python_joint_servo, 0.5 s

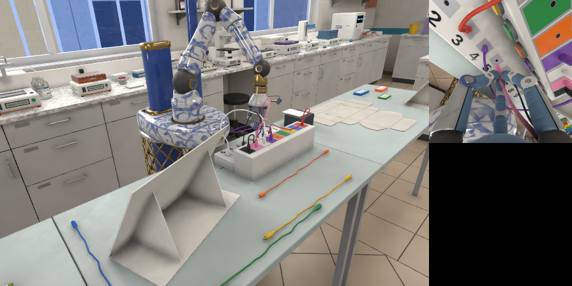R joints -97 30 -58 132 26 37 86, 303 204 122, 7 -16 -98, 41 -90 17, 4, tips 0 -12 147, 8 5 147, -8 5 147. Torso joints 583. Base. Camera 1073 -686 593, -70 58 -42, 65 76 -4
arm.servo_j([-1.698, 0.524, -1.007, 2.306, 0.461, 0.649, 1.507])
arm.gripper.move(0.004)
arm.move_thumb(0.000, -0.012, 0.147)
arm.move_index(0.008, 0.005, 0.147)
arm.move_middle(-0.008, 0.005, 0.147)
torso.move(0.583)
base.move(0.000, 0.000, 0.000)

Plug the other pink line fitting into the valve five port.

arm.servo_j([-1.629, 0.584, -0.946, 2.264, 0.491, 0.676, 1.478])
arm.gripper.move(0.002)
arm.move_thumb(0.000, -0.011, 0.147)
arm.move_index(0.006, 0.004, 0.147)
arm.move_middle(-0.007, 0.004, 0.147)
